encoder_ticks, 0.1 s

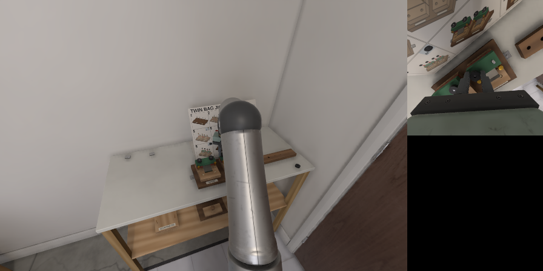R joints 11 38 -10 86 7 56 11, 596 -174 82, 0 -1 -100, -54 -84 0, 25. Torso joints 450. Base. Camera 15 123 677, 77 -25 -59, -31 -95 0
2169,2483,1936,3032,2128,2681,2168,25,450,0,0,2048

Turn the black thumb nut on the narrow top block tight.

2118,2488,1860,3037,2186,2680,2449,20,451,0,0,2048
